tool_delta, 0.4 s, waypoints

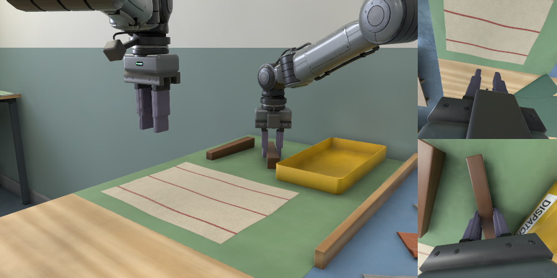R 172 293 984, 0 100 0, 99 0 -10, 28. L -101 139 655, 0 100 0, 76 0 -65, 29. Base. Camera 315, 0 25 97, 100 1 0

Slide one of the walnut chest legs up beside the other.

R507474485500500523472 L500499499 B500500500
